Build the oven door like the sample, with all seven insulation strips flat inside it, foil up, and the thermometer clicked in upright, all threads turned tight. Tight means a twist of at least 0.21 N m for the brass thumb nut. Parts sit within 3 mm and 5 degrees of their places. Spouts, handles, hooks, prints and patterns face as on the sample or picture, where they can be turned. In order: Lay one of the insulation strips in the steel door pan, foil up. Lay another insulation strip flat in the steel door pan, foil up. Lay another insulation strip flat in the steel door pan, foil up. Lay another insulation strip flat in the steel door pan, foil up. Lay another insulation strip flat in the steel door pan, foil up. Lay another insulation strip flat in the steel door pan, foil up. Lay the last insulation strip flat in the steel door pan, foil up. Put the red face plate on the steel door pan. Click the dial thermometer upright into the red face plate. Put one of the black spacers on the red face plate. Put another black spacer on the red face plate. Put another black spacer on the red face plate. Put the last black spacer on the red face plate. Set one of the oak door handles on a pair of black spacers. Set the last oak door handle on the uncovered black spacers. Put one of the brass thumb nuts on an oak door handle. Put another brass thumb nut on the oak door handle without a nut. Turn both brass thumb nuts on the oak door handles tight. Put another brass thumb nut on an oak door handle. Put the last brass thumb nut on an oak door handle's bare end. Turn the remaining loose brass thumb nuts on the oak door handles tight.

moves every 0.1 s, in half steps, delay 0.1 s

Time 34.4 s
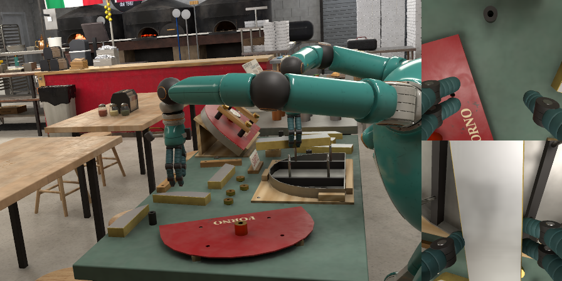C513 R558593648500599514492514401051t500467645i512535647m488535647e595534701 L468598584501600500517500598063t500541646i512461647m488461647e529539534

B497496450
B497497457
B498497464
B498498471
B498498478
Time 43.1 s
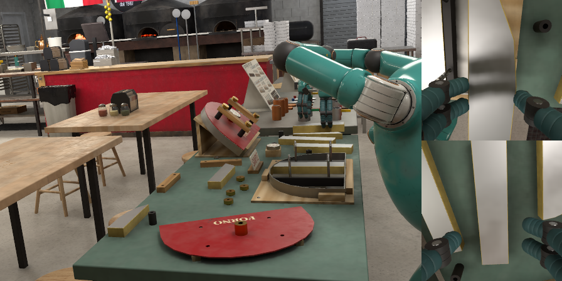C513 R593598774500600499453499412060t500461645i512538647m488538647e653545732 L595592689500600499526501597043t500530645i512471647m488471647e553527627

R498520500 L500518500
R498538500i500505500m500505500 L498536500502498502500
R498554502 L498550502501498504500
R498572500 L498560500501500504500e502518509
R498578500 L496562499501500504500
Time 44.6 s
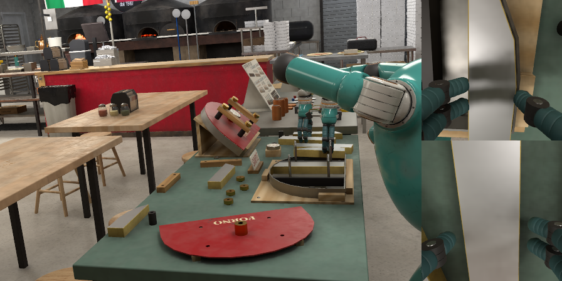C513 R592624775500600499453500412071t500455645i512544647m488544647e653557732 L595615688494600501525500597043t500530645i512471647m488471647e554536630

L497506503497500493500
L498510502
L499512504
L499510506
L499508504
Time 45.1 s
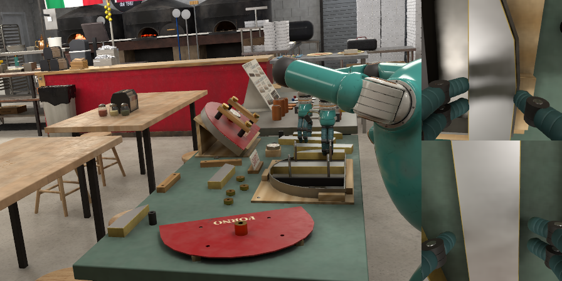C513 R592624775500600499453500412071t500455645i512544647m488544647e653557732 L595618689498600500525501597043t500530645i512471647m488471647e553538631

L500506502
hold
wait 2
Rt500506500i500495500m500495500 Lt500494499i500505499m500505499
Lt500501500i500501500m500501500
Ri500495500m500495500 Lt500501500i500498500m500498500
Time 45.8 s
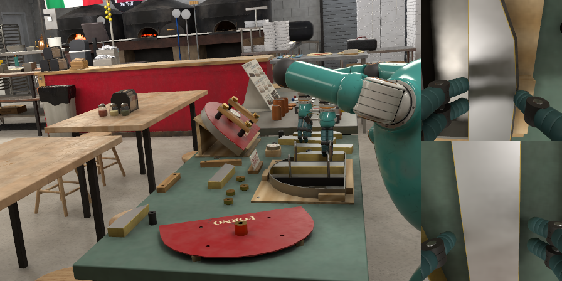C513 R592624775500600499453500412069t500456645i512543647m488543647e653557732 L595619689498600500525501597043t500530645i512471647m488471647e553539631

Rt500505500i500495500m500495500 Lt500502500i500497500m500497500
Rt500505500i500495500m500495500 Lt500503500i500496500m500496500
Rt500505500i500495500m500495500
Rt500505500i500495500m500495500
Rt500499500i500499500m500499500
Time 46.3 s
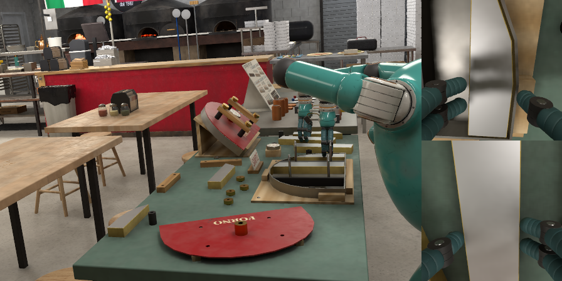C513 R592624775500600499453500412053t500465645i512535647m488535647e653557732 L595619689498600500525501597051t500535646i512467647m488467647e553539631

Rt500504499i500497499m500497499
Rt500509499i500493499m500493499
Rt500513497i500491498m500491498
hold
R500494500t500513497i500490498m500490498 L500494500
R500486500t500512498 L500484500
R499468494 L500466500
R497450485500498500500 L500444500
R493438466500488500500 L488428497500504500500
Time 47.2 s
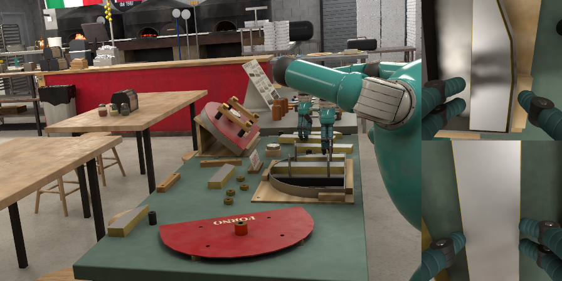C513 R592621774500600499453500412051t500466645i512534646m488534646e653556733 L595615689498600500525501597052t500535646i512466647m488466647e553537630

R490438446500474500500 L464420494500510500500
R487444429498458498500 L437428490500524500500
R485450423498440500500e514466501 L413448486498540500500
R484458418498428500500 L401470484498552500500
R484464416498424500500 L395482484498558500500
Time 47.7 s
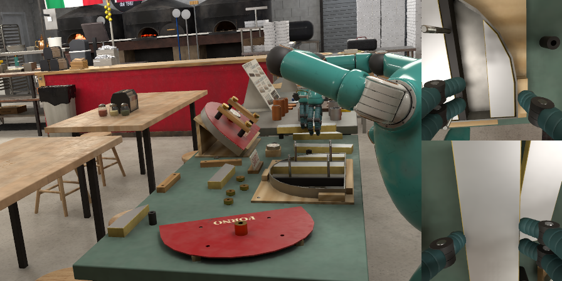C513 R588604757500600500490500401051t500466645i512534646m488534646e659545733 L580596687498600500547501588052t500535646i512466647m488466647e544530620

R485468414500422500500 L393490484500560500500
R485472414500420500500 L393496484500562500500
R483472412498420500500 L393500482498562500500
R483474412498420500500 L393502482498562500500e472512463
R483476412498422500500 L393504484500560500500
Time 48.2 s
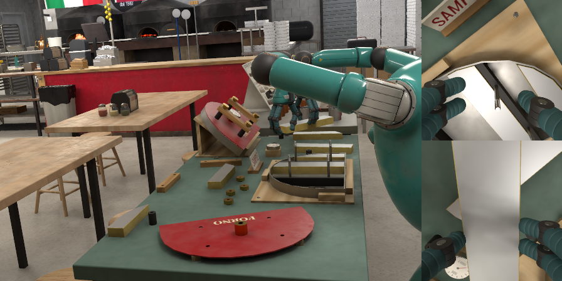C513 R584596734500600500560500420051t500466645i512534646m488534646e658542733 L551594682500600500587500550052t500535646i512466647m488466647e533534608

R483480412498422500500 L393506484500560500500
R481482412498420500500 L393508484500562500500
R481482412500420500500 L393510484500562500500
R484482410500420500500e462490485 L397510485500558502500
R484482410498422500500e459488482 L403510484500552502500
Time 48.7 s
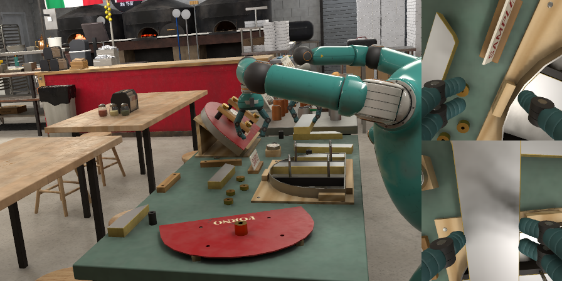C513 R579591710500600500599500483051t500466645i512534646m488534646e649540730 L522596678501600500600499496052t500535646i512466647m488466647e529540603

R484486410498422500500e455490480 L415510487500542500500
R483488412500420500500 L423512489500528500500
R481488412500420500500 L440506493502514502500
R482490410498420500500 L463506494
R484492410498422500500 L480502496500502500500
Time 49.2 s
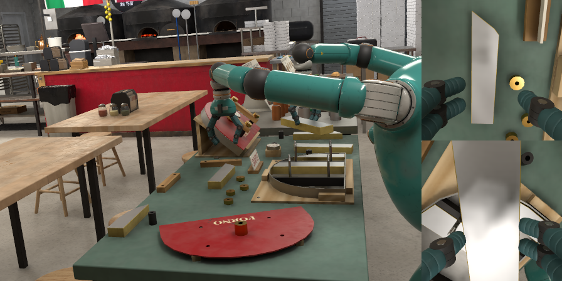C513 R574587685500600500584500555051t500466645i512534646m488534646e635539723 L501598675500600500595500469052t500535646i512466647m488466647e529543605

R483494412498424500500 L492500498
R483496414500432502500
R484500418500444502500 L500500500
R486508425500460500500
R486516433498476500500
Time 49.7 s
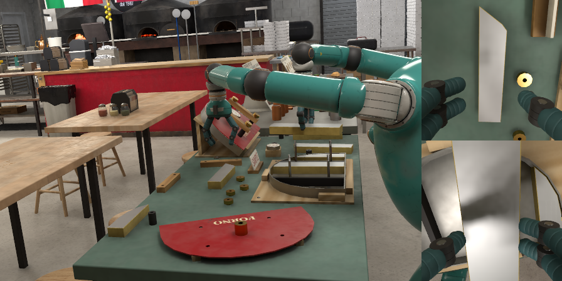C513 R570586662500600500536500593051t500466645i512534646m488534646e621540712 L500598674501600500595500468052t500535646i512466647m488466647e530543605

R491520451498488500500
R496522474500496502500
R498516489
R498506498500500500500
R500500500
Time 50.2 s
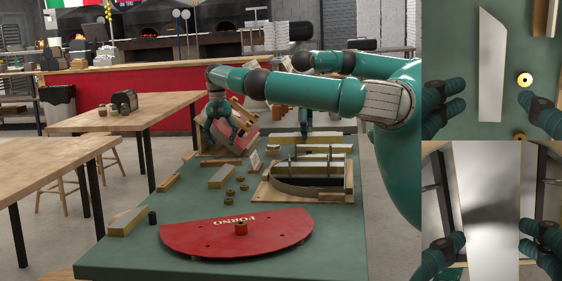C513 R568591653500600499528501596051t500466645i512534646m488534646e617542708 L500598674500600500595500468052t500535646i512466647m488466647e529543605

hold
hold
R500508500 L500508502t500506500i500494500m500494500
R500518500 L500520502
R500536500 L500540500
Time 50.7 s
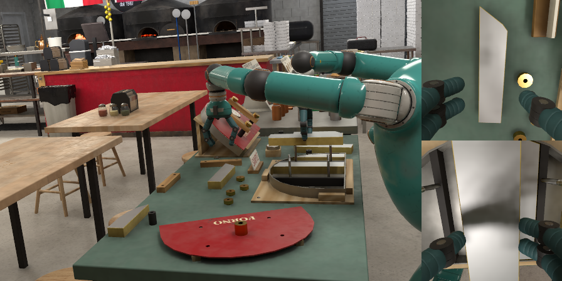C513 R568593652500600499528501596051t500466645i512534646m488534646e617543708 L500600674501600500595499468059t500539646i512462647m488462647e529544605

R502550500500500502500 L500556500500500502500i500498500m500498500
R500560498 L500572500
R498560498499500504500 L500578502
R495554495499500504500 L500572500
R495544495501500504500 L500556500
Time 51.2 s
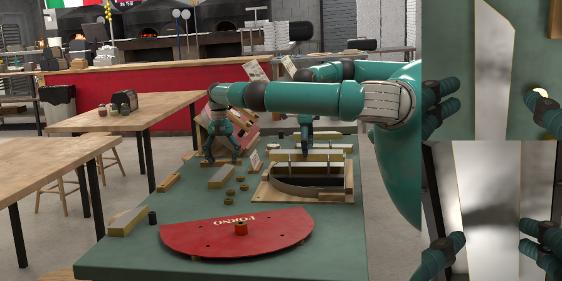C513 R567607652498600499528501596051t500466645i512534646m488534646e617550709 L499617674500600500595500468063t500541646i512461647m488461647e529551605

R497532497 L500538500
R498520500 L500524500
R502512498 L500510500
R506508499e502496502
R508502500
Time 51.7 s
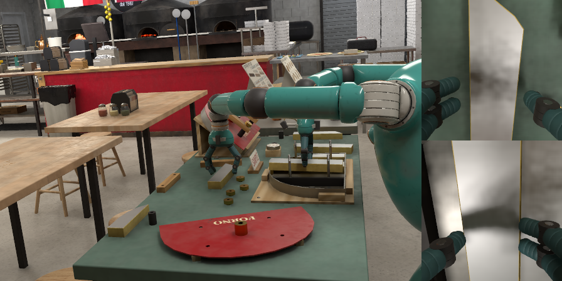C513 R567614651497600500528501596051t500466645i512534646m488534646e616555709 L499624674500600500595500468063t500541646i512461647m488461647e529557606

R506500499 L502500500
R504502499
R500506500499500496500
R498508502
R500510502498500498500
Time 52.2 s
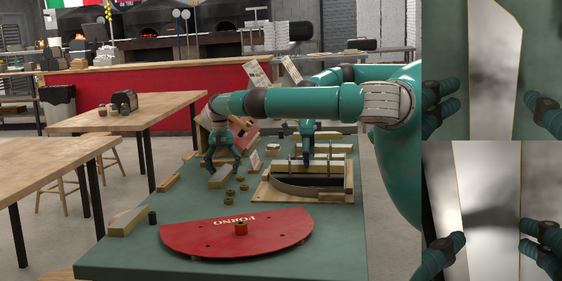C513 R568615651498600499528501596051t500466645i512534646m488534646e616555709 L500625675500600500595500468063t500541646i512461647m488461647e529557606

R501510504
R501510506
R499508506
R499504504
R500502502
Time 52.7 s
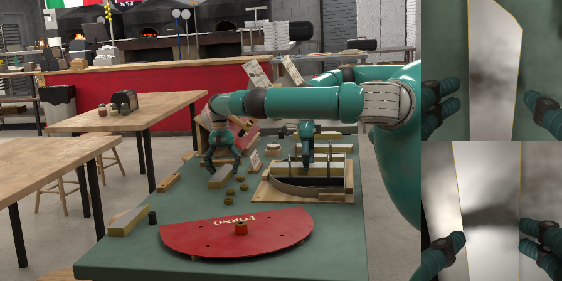C513 R568617653499600499528501596051t500466645i512534646m488534646e617556710 L500625675500600500595500468063t500541646i512461647m488461647e529557606

hold
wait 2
Rt500507499i500495500m500495500 Lt500495500i500505500m500505500
Rt500499500i500499500m500499500
Rt500499500i500501500m500501500 Lt500495500i500505500m500505500
Rt500497500i500503500m500503500 Lt500495500i500505500m500505500
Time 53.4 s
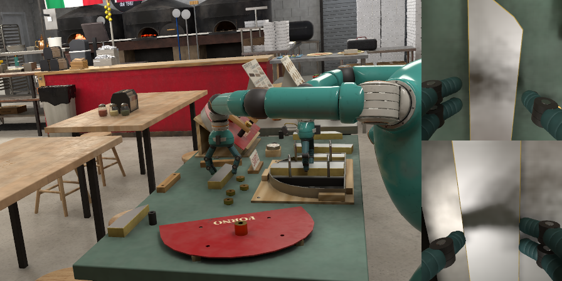C513 R568618653499600499528501596052t500465645i512534647m488534647e617556710 L500625674500600500595500468057t500538646i512464647m488464647e529557606

Rt500497500i500504500m500504500 Lt500495500i500505500m500505500
Ri500503500m500503500 Lt500495500i500505500m500505500
Lt500495500i500505500m500505500
Lt500495500i500505500m500505500
Lt500498499i500502499m500501499
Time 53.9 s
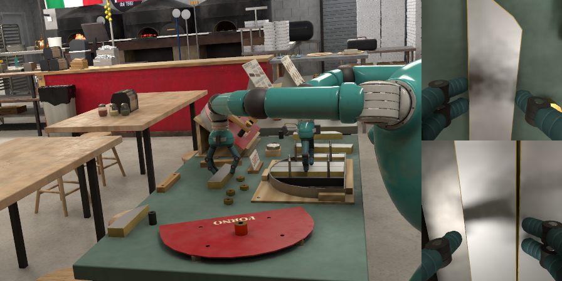C513 R568618653499600499528501596059t500461645i512538647m488538647e617556710 L500625674500600500595500468044t500531646i512470647m488471647e529557606

Lt500493498i500505499m500505499
Lt500488497i500508498m500508498
Lt500487497i500510498m500509498
R500494500 L500494500t500487497m500510498
R500486500 L500484500
R503468505 L504468501500498500500i500510498
R507450514 L510450500500496500500
R514440536500502498500 L524434501500488500500
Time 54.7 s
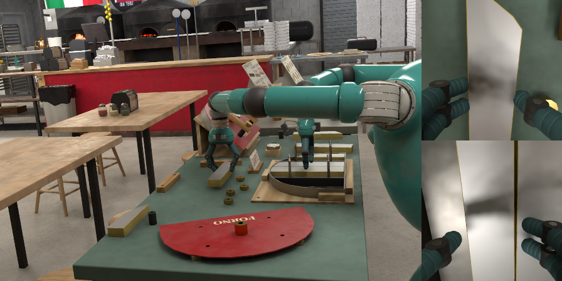C513 R568614653499600499528501596059t500461645i512538647m488538647e617554710 L500621675500600500595500469042t500530645i512471647m488471647e528555605

R523440563 L542430503500474500500
R531450581500504500500 L560432506500458500500
R536462592500504500500 L576436507500444500500e502448492
R537474597500504498500 L588442508500438500500e505452495
R537482597500506498500 L596450510500434500500e508460500
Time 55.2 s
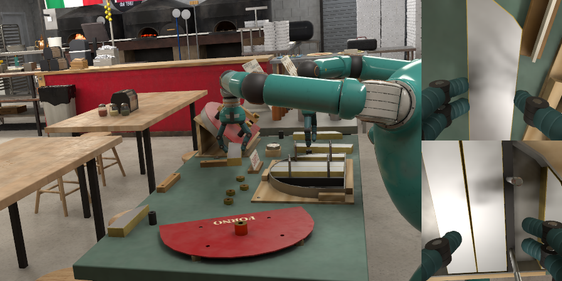C513 R575600671499600499530501595059t500461645i512538647m488538647e630547721 L513604676499600500600501498042t500530645i512471647m488471647e528543601

R537490599500506498500 L601458509500432498500
R537492601500504498500 L603460509500432498500
R537494601500504500500 L605464509500432498500
R537498599502506500500 L606470510498432498500
R537500599 L606474510498434498500
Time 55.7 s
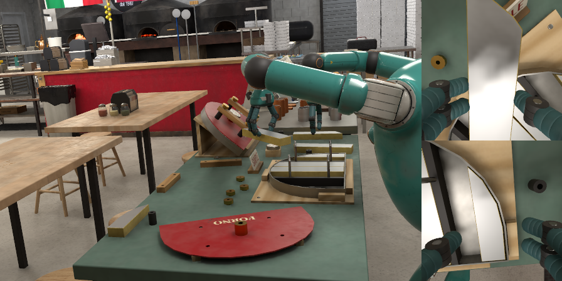C513 R585597698499600499535501594059t500461645i512538647m488538647e652546731 L540592678499600500582500557042t500530645i512471647m488471647e531534603

R537500601500504498500 L604480511500434500500
R537500601500506498500 L598488510500438500500e532468530
R537502599e556496507 L590494508500446498500
R534504592502504500500e551492503 L578502508500460498500
R529502578 L566514507500474498500
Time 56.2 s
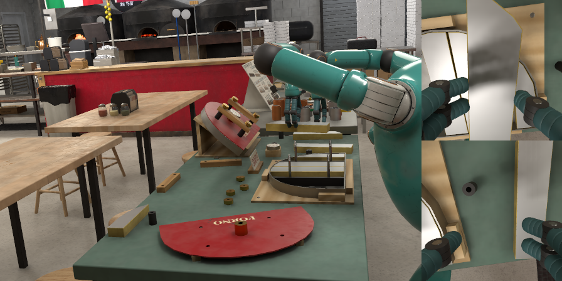C513 R596597725500600499539500592059t500461645i512538647m488538647e669546735 L568588681500600500538501593042t500530645i512471647m488471647e539526611

R522504558 L546524504498486500500
R513502540 L524524501
R507500522 L508516500
L500508500500500498500
R500500500
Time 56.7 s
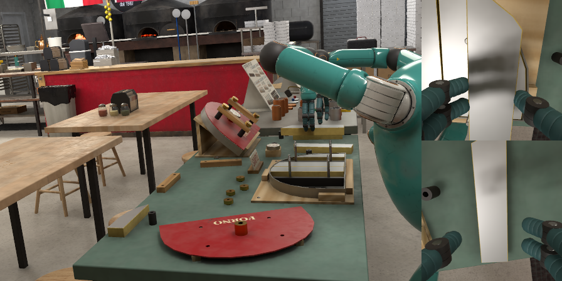C513 R601597739500600500540500592059t500461645i512538647m488538647e675545735 L578592682500600499526501597042t500530645i512471647m488471647e542526616

L500498500
hold
R500504500t500494500i500506500m500506500 L500504500
R500512500 L498512500
R500530500 L498528498
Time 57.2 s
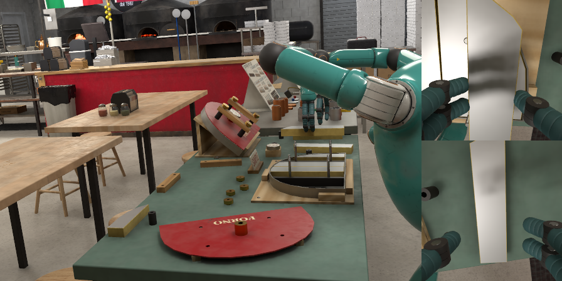C513 R601598740500600500540500592065t500458645i512540647m488540647e675545735 L578593682500600499526501597042t500530645i512471647m488471647e542526616

R498548500 L498546498500502500500
R498564498 L500558498498502502500
R498576498 L498562500490502506500
R500576500 L497554503484502509500
R500566500 L497540505479500510500
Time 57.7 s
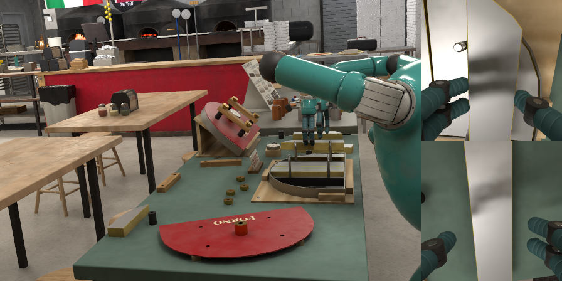C513 R601614739500600500540500592071t500455645i512543647m488543647e675551736 L578607681497600494527506596042t500530645i512471647m488471647e542533619

R500548500 L497528503484500509500
R500532500 L500520502
R500516500 L500516498498500502500
L503510497
R500502500 L507506497
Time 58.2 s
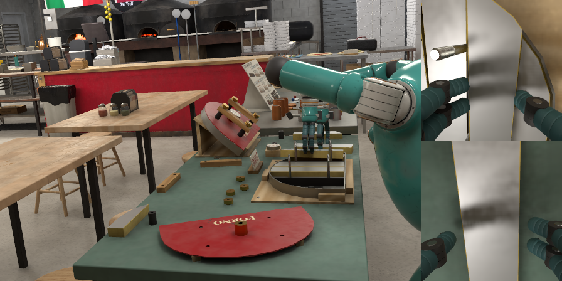C513 R601624740500600500540499592071t500455645i512543647m488543647e675556736 L578614682493599485527517595042t500530645i512471647m488471646e547538626

L509504498
L507504497
L502504500499500496500
L500504502
L499504504499500496500
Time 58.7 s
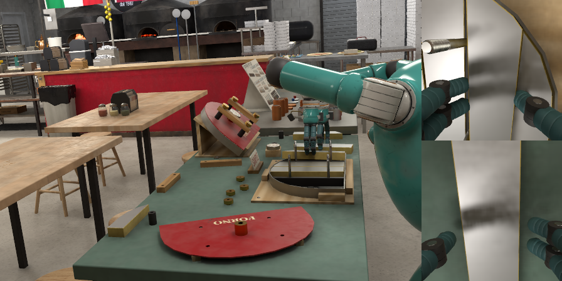C513 R601624740500600500540500592071t500455645i512543647m488543647e674556736 L579615681494599484527517595042t500530645i512471647m488471647e547538626

L501502506
L501500506
L499500504502500498500
L498502500509500498500
L497504495513500497500
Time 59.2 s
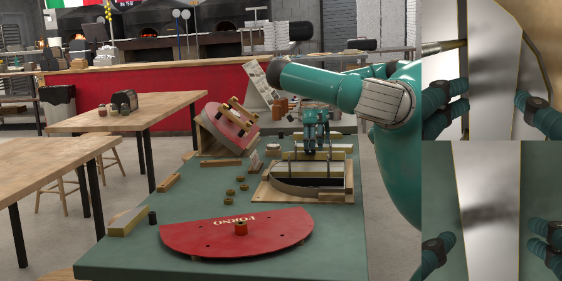C513 R601624740500600500540500592071t500455645i512543647m488543647e675556736 L579615683496599485527515595042t500530645i512471647m488471647e547540626

L497506493515500495500
L498510491515500495500
L497514493513500497500
L499512496509500498500
L498506498
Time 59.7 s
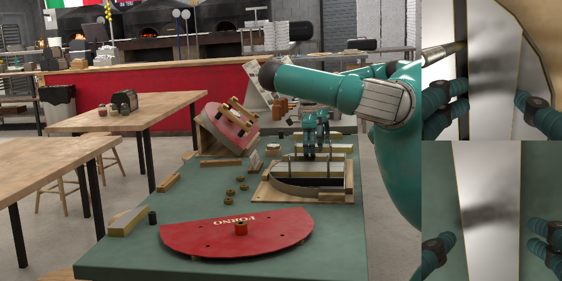C513 R601624740500600500540500592071t500455645i512543647m488543647e675556736 L578618681499600498527502596042t500530645i512471647m488471647e541540620

L500502498
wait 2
L500500500
hold
Rt500505500i500495500m500495500 Lt500494499i500505499m500505499
Lt500501500i500501500m500501500
Rt500505500i500495500m500495500 Lt500501500i500498500m500498500
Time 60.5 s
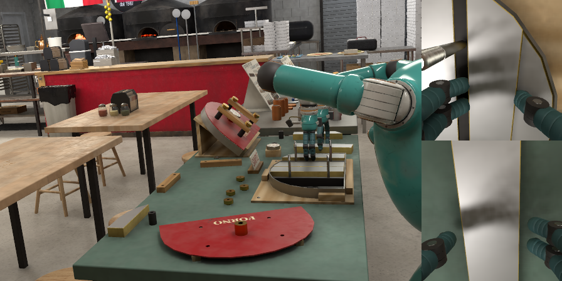C513 R601624740500600500540499592067t500458645i512541647m488541647e675556736 L578619681500600499528501596043t500530646i512471647m488471647e540540619

Rt500505500i500495500m500495500 L500500500t500502500i500497500m500497500
Rt500505500i500495500m500495500 Lt500503500i500496500m500496500
Rt500505500i500495500m500495500
Rt500505500i500495500m500495500
Rt500500499i500495500m500495500
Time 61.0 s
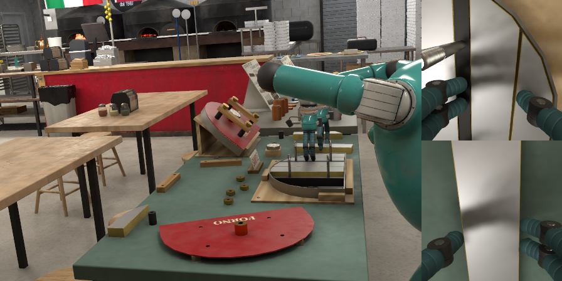C513 R601624740500600500540500592054t500464646i512535647m488535647e674556736 L578619681500600499528501596050t500534646i512467647m488467647e540540619

Rt500502500i500498500m500498500 Lm500499500
Rt500508499i500495499m500496499
Rt500514498i500493499m500493499
Rt500514497i500492498m500492498
R500498500t500514497i500490498m500490498 L500494500
R500492500 L500484500
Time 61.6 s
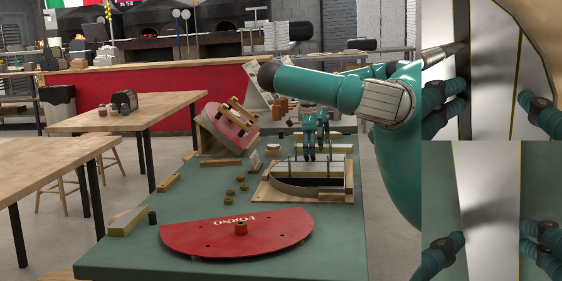C513 R601624740500600500540500592050t500466645i512533647m488533646e674556736 L578619681500600499528501596051t500535646i512467647m488466647e540540619

R500484500 L500466500
R500476498 L500444498
R499466496 L489430485e492456473
R497456493 L472428461500498500500e480448452
R495448487 L456436439500494500500e465458430
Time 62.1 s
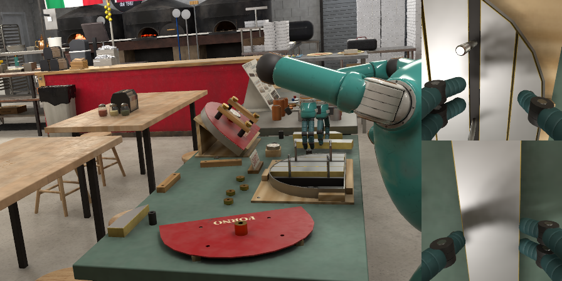C513 R601618739500600500540500592050t500466645i512533647m488533646e675554736 L576606679500600499527501596051t500535646i512467647m488466647e540534617

R491442477500498500500 L447450424500488500500e457468416
R487444466500494498500 L443468417500482500500e455480408
R485444460500492498500e488488499 L439474414500476500500e461482401
R480446452500492500500e478476497 L439478414500472500500e469480401
R480458444498490500500e472476496 L440484411498466500500
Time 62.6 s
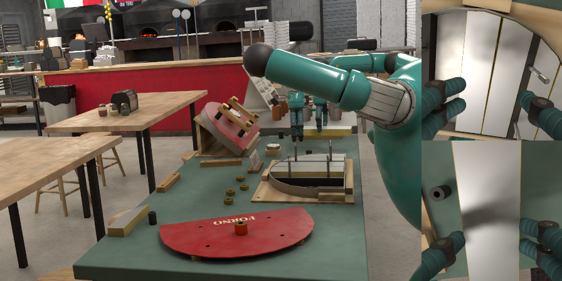C513 R598603731500600501536499593050t500466645i512533647m488533646e672549736 L562594658500600500512500599051t500535646i512467647m488466647e529525593

R478460442500490500500 L440484412498464500500
R479468440500490500500 L438488412498464500500
R477468439500488500500 L438490412500464500500
R477472437498488500500 L438492412500464502500
R476476435498490500500 L438492412498464502500e509506397
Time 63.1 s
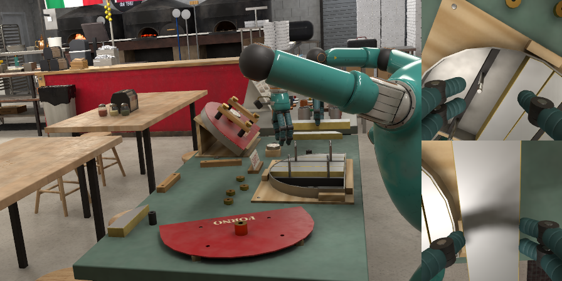C513 R591592713500600500525500597050t500466645i512533647m488533646e662544734 L543590631500600500475500597051t500535646i512467647m488466647e525525558

R474480435500490500500 L438492412498464500500e516508401
R476482435500490500500 L440494412500464500500e523512401
R476484435500490500500 L438496412500462500500e527516410
R476484433498488500500 L438494412498462502500e530518414
R474486433498488500500 L438496412498464502500e534514422
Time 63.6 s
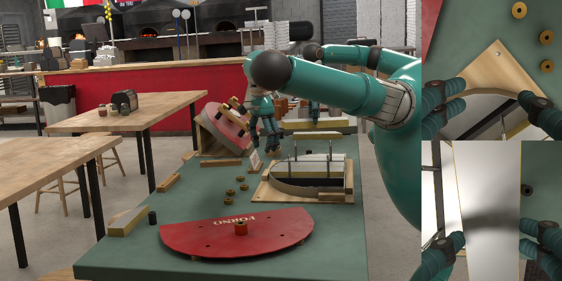C513 R585588697500600500517500599050t500466645i512533647m488533646e651542731 L528589609500600500446500584051t500535646i512467647m488466647e530527536

R474488433500490500500 L438498412500464500500
R474488433500490500500 L438496414500464500500
R474492433500490500500 L438500412498464500500
R474492435500488500500 L438500412500464502500
R476492435500488500500 L438500412500464502500
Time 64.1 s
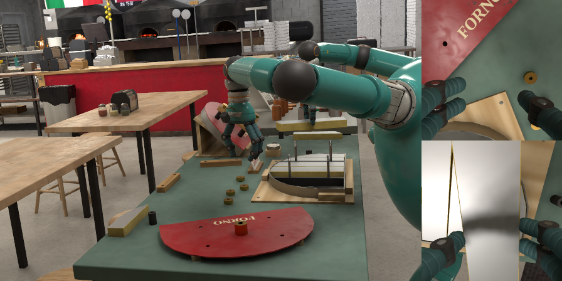C513 R578585678500600500507500600050t500466645i512533647m488533646e637540724 L511588585501600500421501561051t500535646i512467647m488466647e540532517

R476494433500490500500 L440500412500464502500
R474496433500490502500 L440500412500464500500
R474498433500490502500e454488459 L438502412500464500500
R474498433500490500500 L438502412500464502500
R474498433498488500500 L438504412498464502500
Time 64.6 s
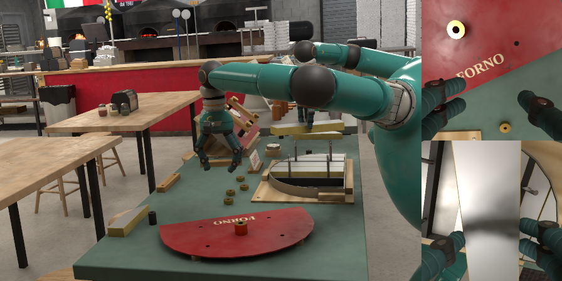C513 R571584660500600500496500600050t500466645i512533647m488533646e623538713 L494589561500600501405500531051t500535646i512467647m488466647e548534508

R472500432498488502500 L438504412498462500500e501506496
R472504432500490502500 L438506414500462500500
R474506433500490500500 L438508414500466502500
R476510435500492500500 L440512412498468502500
R478512442500494502500 L439512414500472502500
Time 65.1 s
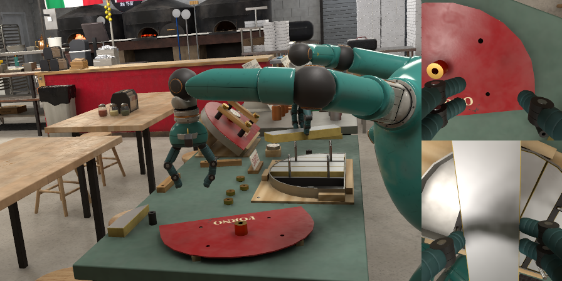C513 R564585641500600499486501599050t500466645i512533647m488533646e611537700 L477590537500600500400500497051t500535646i512467647m488466647e548535508

R482516451 L439516414500478500500
R486518462 L444520422500486500500
R490520473 L453524434500492502500
R493518484500498500500 L466524453
R497514493 L481522473
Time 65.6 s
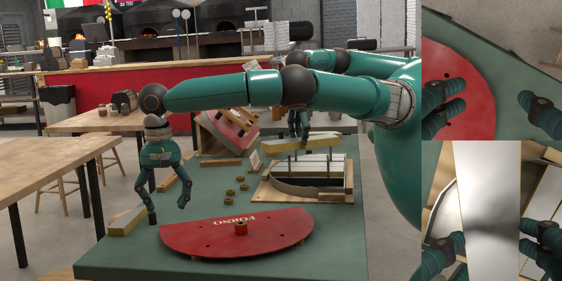C513 R560590630500600499484501599050t500466645i512533647m488533646e605539689 L463596516500600500402500482051t500535646i512467647m488466647e539535516

R498508498 L492516488
hold
hold
hold
B499502496
B497507486
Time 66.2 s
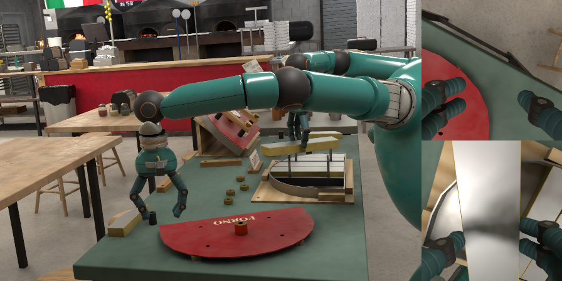C513 R559591629500600499484501599050t500466645i512533647m488533646e605540688 L461598514499600500402499482051t500535646i512467647m488466647e537536519

B494514471
B491521456
B489527444
L498502498 B488532435
B488534431
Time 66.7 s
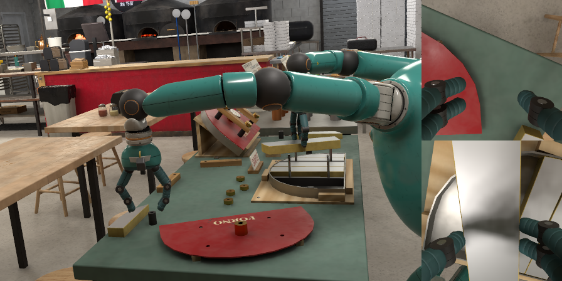C513 R561591632499600499496501600050t500466645i512533647m488533646e613540685 L449598530499600500400499494051t500535646i512467647m488466647e525536525

L498502500 B488533431
B488531435
B489528442
B491523452
B493517465
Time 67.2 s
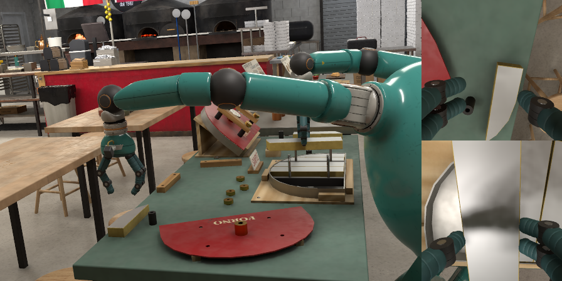C513 R564591637499600499523501597050t500466645i512533647m488533646e630540674 L430598568499600500402499521051t500535646i512467647m488466647e500536545

B496509480
hold
hold
hold
hold
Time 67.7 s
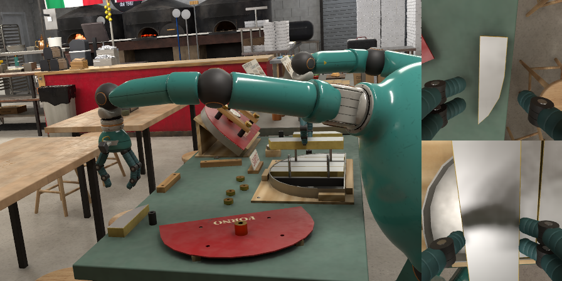C513 R565591638499600499528501596050t500466645i512533647m488533646e632540672 L428598576499600500403499526051t500535646i512467647m488466647e498536548

hold
hold
hold
R500508500 L500508500t500503500i500497500m500497500
R500518500 L500520500t500506500i500494500m500494500
R500536502 L500540502
